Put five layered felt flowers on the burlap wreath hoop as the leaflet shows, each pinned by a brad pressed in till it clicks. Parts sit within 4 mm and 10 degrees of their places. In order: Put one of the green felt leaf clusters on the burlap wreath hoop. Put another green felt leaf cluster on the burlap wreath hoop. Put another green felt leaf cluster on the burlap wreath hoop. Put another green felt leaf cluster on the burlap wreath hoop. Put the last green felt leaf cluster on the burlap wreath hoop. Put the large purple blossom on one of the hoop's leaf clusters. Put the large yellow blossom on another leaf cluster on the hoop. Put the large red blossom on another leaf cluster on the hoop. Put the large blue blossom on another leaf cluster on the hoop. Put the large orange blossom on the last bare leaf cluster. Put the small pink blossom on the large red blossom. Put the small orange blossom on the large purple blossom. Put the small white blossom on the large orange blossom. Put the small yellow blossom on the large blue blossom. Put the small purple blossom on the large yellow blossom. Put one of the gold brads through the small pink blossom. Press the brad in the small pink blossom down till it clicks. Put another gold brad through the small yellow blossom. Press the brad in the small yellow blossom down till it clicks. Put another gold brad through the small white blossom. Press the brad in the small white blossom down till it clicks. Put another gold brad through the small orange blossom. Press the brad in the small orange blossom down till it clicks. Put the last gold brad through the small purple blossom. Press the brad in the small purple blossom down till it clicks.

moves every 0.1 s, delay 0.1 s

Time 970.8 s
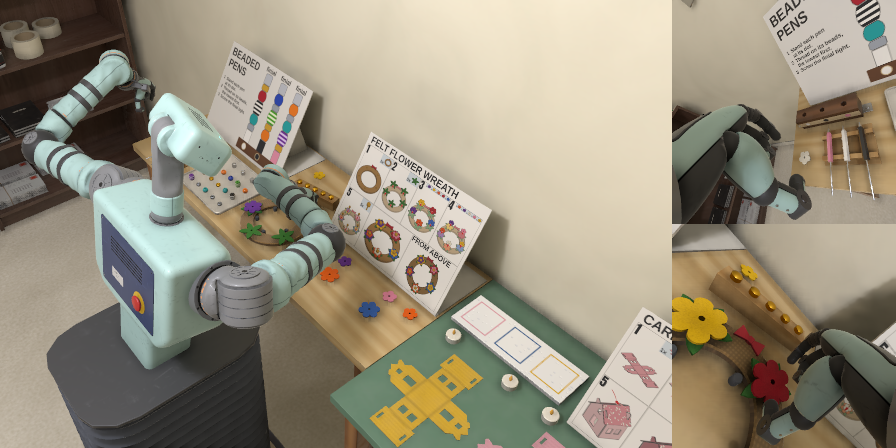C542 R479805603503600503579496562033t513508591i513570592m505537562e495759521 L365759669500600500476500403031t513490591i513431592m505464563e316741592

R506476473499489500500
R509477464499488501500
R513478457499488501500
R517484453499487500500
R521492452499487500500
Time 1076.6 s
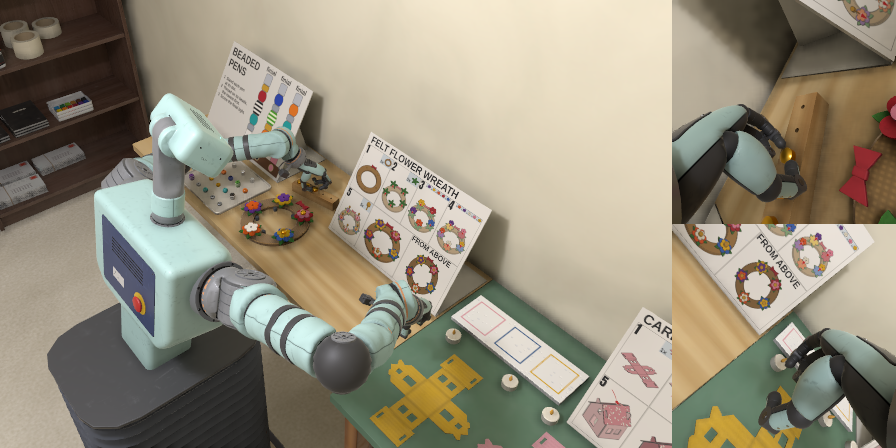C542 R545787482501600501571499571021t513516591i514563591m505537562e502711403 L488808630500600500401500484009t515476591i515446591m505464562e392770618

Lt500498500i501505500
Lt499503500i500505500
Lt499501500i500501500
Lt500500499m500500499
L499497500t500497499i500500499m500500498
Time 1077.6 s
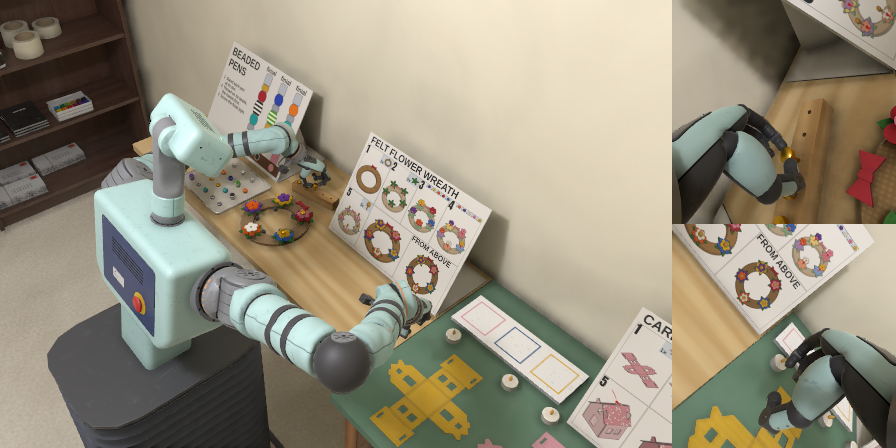C542 R545787482501600501571499571021t513516591i514563591m505537562e501711403 L488804630500600500401500484006t515475590i515449591m506463559e392768619

L497483498500502500500
L493485494500504500500
L487487489500508500500
L481490483500512500500
L478494480500515500500
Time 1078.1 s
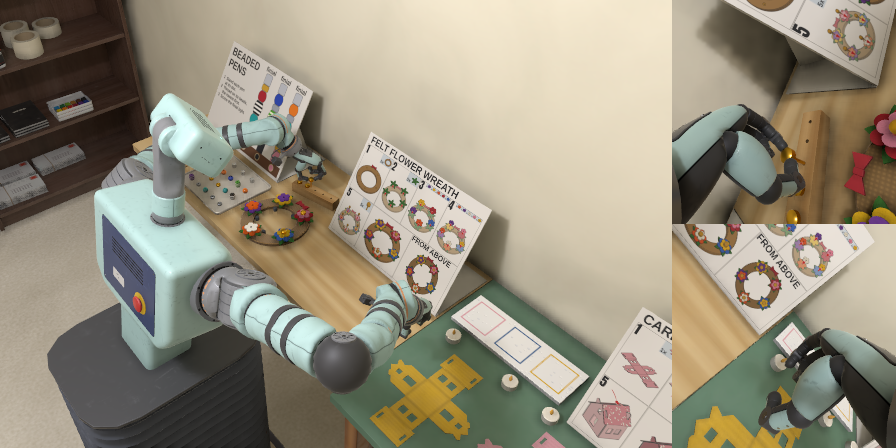C542 R545787482501600501571499571021t513516591i514563591m505537562e501711403 L484796627501600500400501493006t515475590i515450592m506464559e389764621

L476496479499515500500
L476497479499515500500
L477499479499515500500
L477499479499515501500
L477499479500516501500
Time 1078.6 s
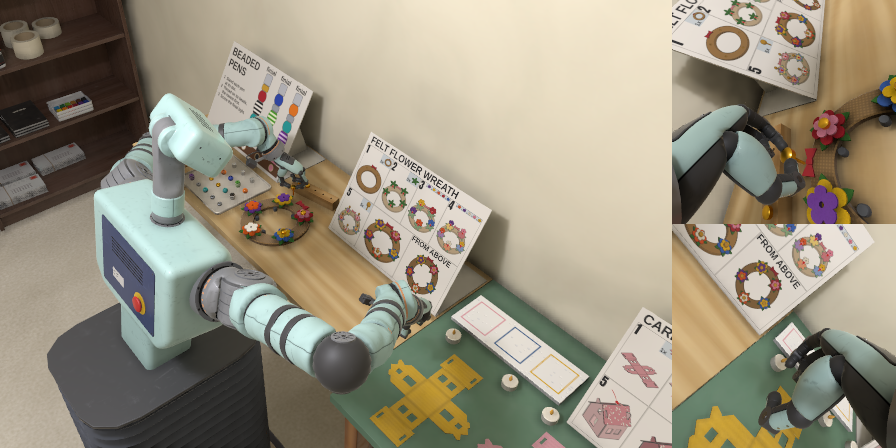C542 R545787482501600501571499571021t513516591i514563591m505537562e502711403 L471795616501600500402501521006t515475590i515450592m506464559e377763622

L477499479500516500500
L477499479499515500500
L476499479499515501500
L477499479499515501500e487501497
L477500479499515500500
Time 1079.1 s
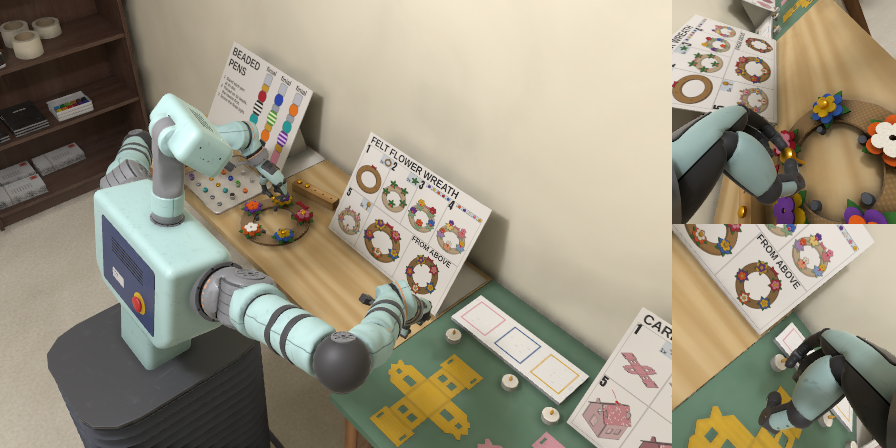C542 R545787482501600501571499571021t513516591i514563591m505537562e502711403 L459795604501600501412500548006t515475590i515450592m506464559e368761621

L477500479499515500500
L477501479499515501500
L477503479500516501500
L479505481500515500500
L484507486499511500500
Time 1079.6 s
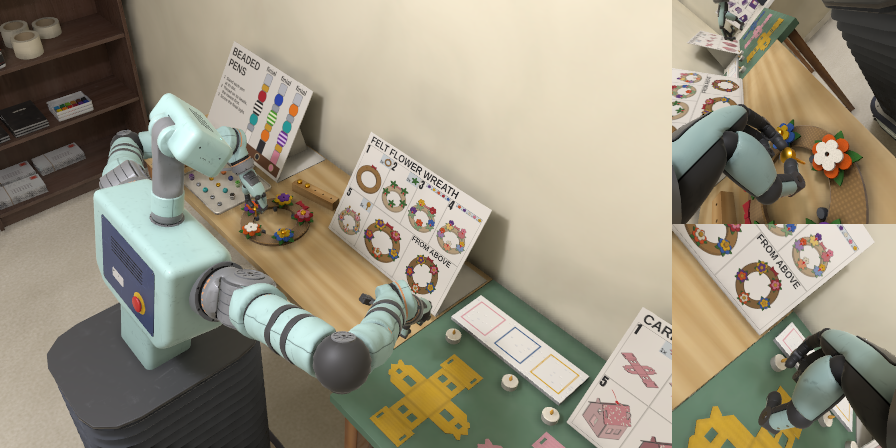C542 R545787482501600501571499571021t513516591i514563591m505537562e502711403 L446796593501600501430500571006t515475590i515450592m506464559e360760619

L490506491499507501500
L496503496
L499500499500501500500
hold
hold
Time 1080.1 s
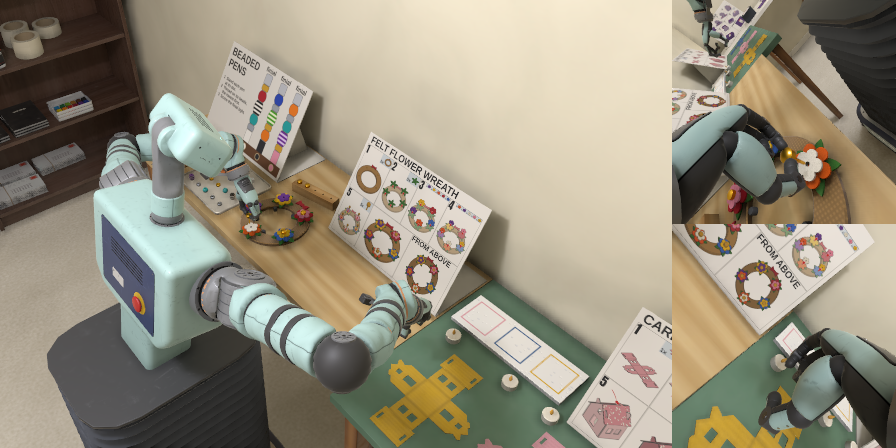C542 R545787482501600501571499571021t513516591i514563591m505537562e502711403 L443799590500600500436501577006t515475590i515450592m506464559e358761618

L500502499498500498500
L501505499497500496500
L500505500498500497500
L499505500499500498500
L499506499
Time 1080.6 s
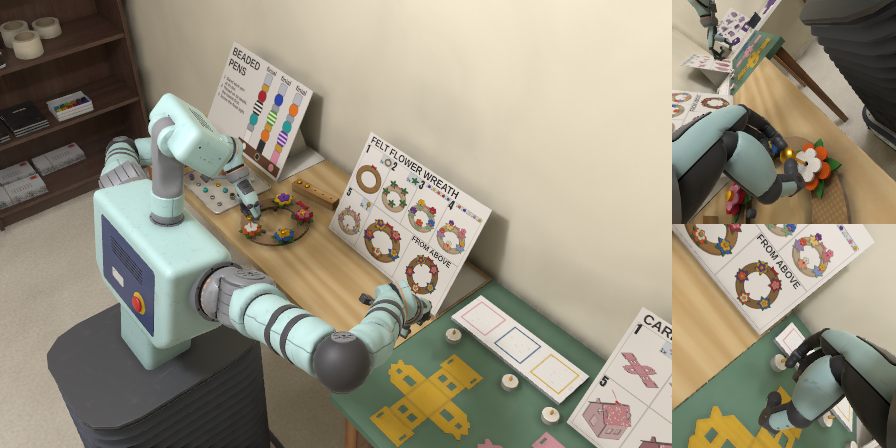C542 R545787482501600501571499571021t513516591i514563591m505537562e502711403 L444801590504600496437505577006t515475590i515450592m506464559e357764617

L500507498
L499507499
L499506500
L499505500
L499504500
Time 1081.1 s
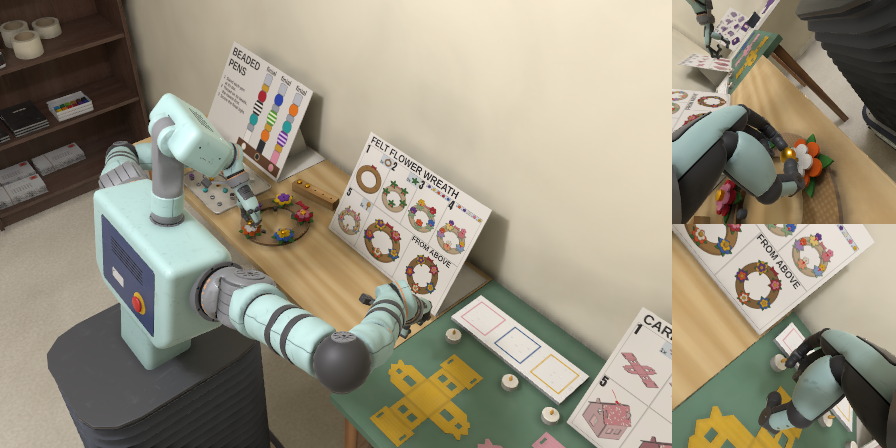C542 R545787482501600501571499571021t513516591i514563591m505537562e502711403 L444805590505600496437506577006t515475590i515450592m506464559e357766616

L499502499
hold
hold
hold
L499500500t500497499i501504498
L499501500m500500499
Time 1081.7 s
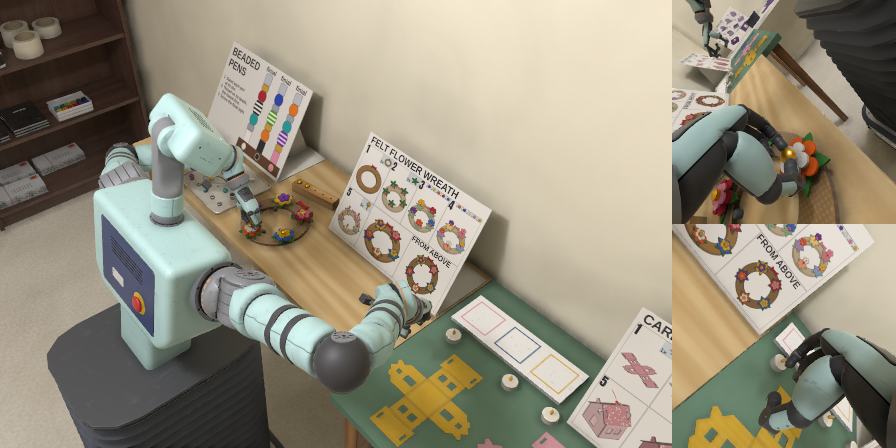C542 R545787482501600501571499571021t513516591i514563591m505537562e502711403 L444806590505600496437506577006t515475590i515450592m506464559e356767615

Lt500499500i500501500
Lt500501500i500499500m500500501
Lt500502500i500498500m500500501
Lt500503500i500497500
Lt500503500i500497500
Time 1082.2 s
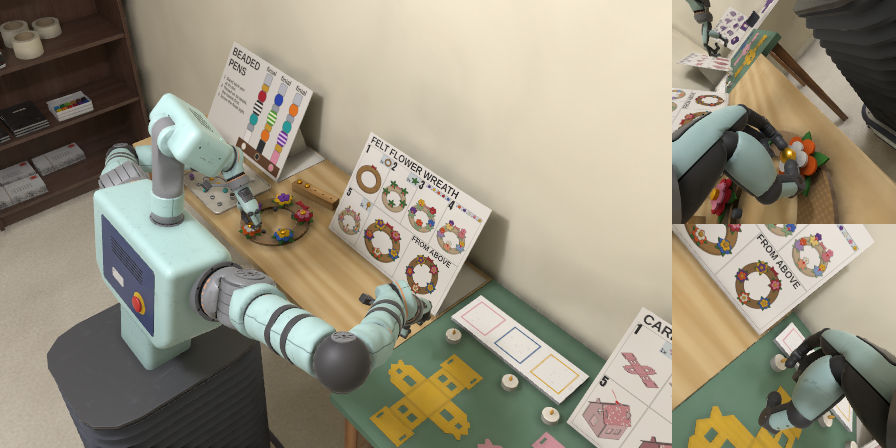C542 R545787482501600501571499571021t513516591i514563591m505537562e502711403 L444807590505600496437506577008t515476591i515449592m506464559e356768615

Li499496500
Lt500499500m500500502
hold
L499495500502500503500m500500502
L499492500504500505500t500497500i501503500m500500502
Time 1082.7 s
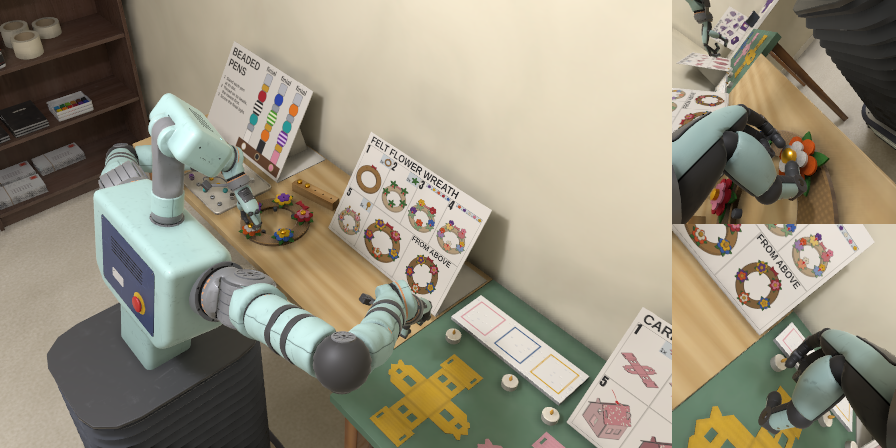C542 R545787482501600501571499571021t513516591i514563591m505537562e502711403 L443807590504600497437505577011t515477591i514444592m506464561e356768615

L499494499503500503500t500495500i501505500
L499497499i501505500
Li500504500
hold
Lt500499500
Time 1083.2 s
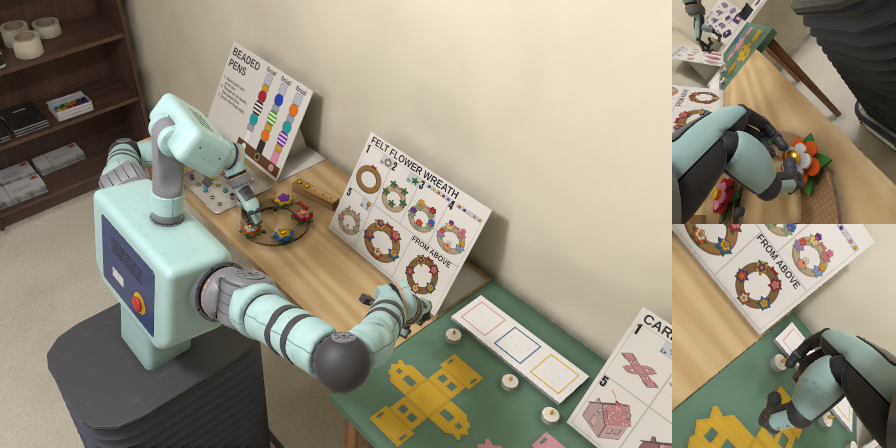C542 R545787482501600501571499571021t513516591i514563591m505537562e502711403 L443805590500600500436500577003t515473591i515450592m506464563e358765617

Lt500498500
Lt500501499i501502499m500500499
Lt500499500i500500499m499500500
L499502500
L499505500i500499500
L499507499i500500501
L499509499t500499500i500501501
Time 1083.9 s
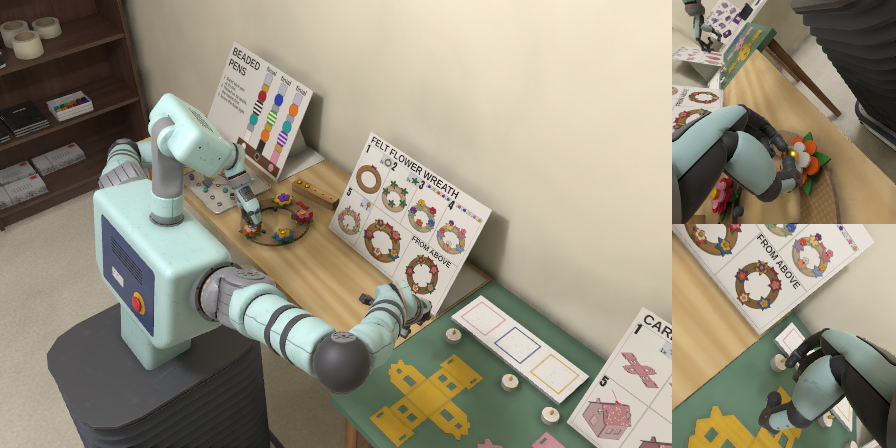C542 R544787482501600501571499571021t513516591i514563591m505537562e502711403 L443806590500600500436500577002t515471590i515450591m505464562e358765617

Lt500496499i500503499m501500498
L499506500t500497500i500502500
L499501500t500499500i500501500m500500499
L499495500t500500501i500500501m499500501
L499495500t500501500i500498500
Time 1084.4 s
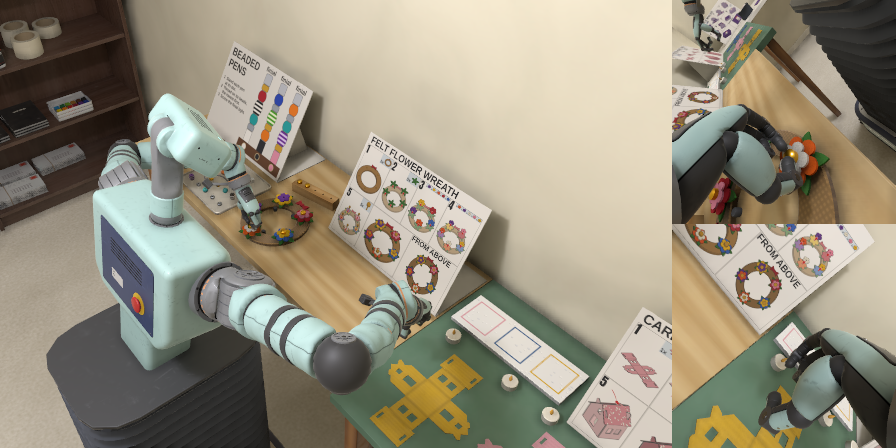C542 R545787482500600501571499571021t513516591i514563591m505537562e502712403 L443806590500600500436500577003t514472589i515451590m505464561e358766617

Lt500504500i500495500
L499502499t500505501i499494501m500500501
L500506498i499495501e503509497
L500504499t500503501i499497501
hold
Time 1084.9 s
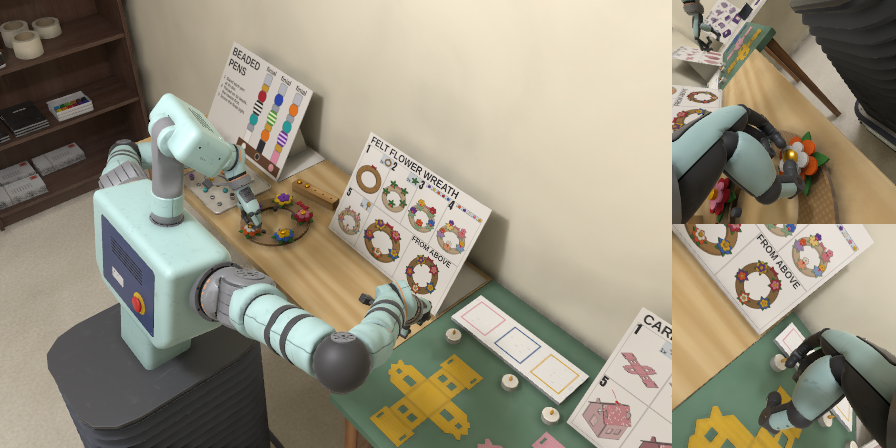C542 R544787482501600501571499571021t513516591i514563591m505537562e502711403 L443807590500600500437500577009t514476590i515445591m505464562e359767616

hold
L499499499t500497500i500503500
Lt500495500i500505500
hold
Lt500502500i500505500
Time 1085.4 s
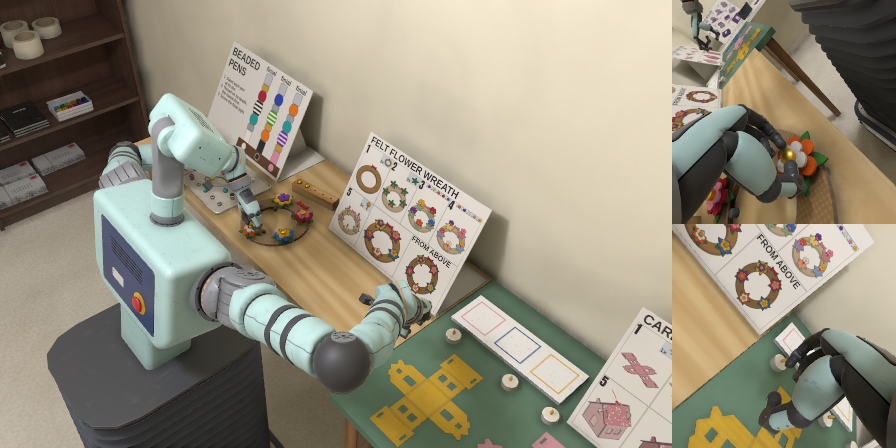C542 R545787482501600501571499571021t513516591i514563591m505537562e502711403 L444807590500600500436500577008t514475591i515447592m505464562e359767616

Li500505500
Li500503500
Lt500498499i500502498
Lt501495498i501503497m501500498
Lt501494498i501504497m501500497
L499497500t501495498i501505498
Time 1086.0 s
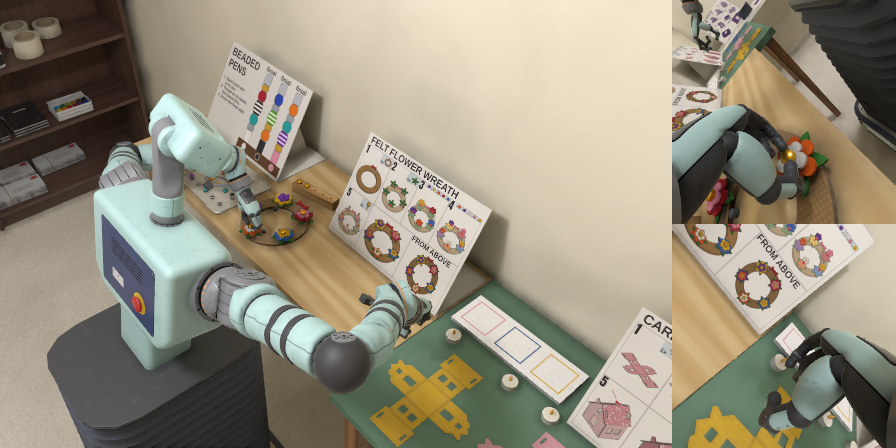C542 R545787482501600501571499571021t513516591i514563591m505537562e502711403 L444807589500600500436500577006t514476590i515450591m505464562e359767616

L499495500m500500497
Lm500500497
hold
Lt500495499m500500497
hold
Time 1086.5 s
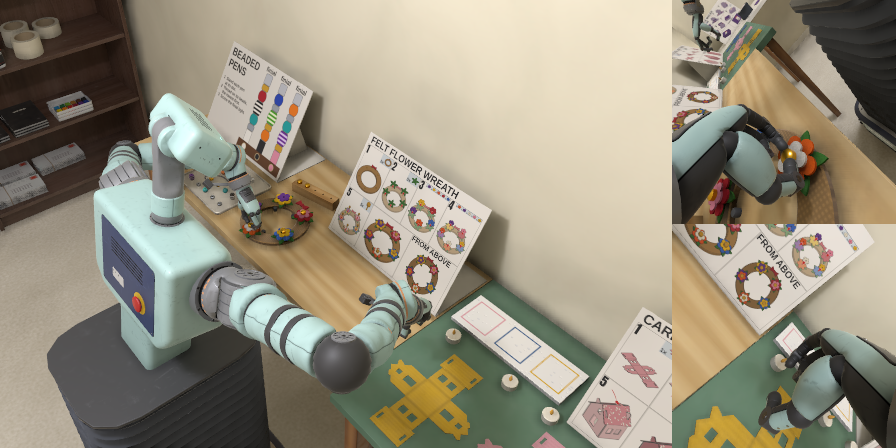C542 R545787482501600501571499571021t513516591i514563591m505537562e502711403 L444807590500600500436500577005t515474590i515450591m506464557e359766616

hold
L499500499t501495498i501506497m500500498
L499502499t501496498i501505498
Lt500499499i500502499m500499500
Lt500501500i500499500m500500501
Li500498500
Lt500502500i500498500
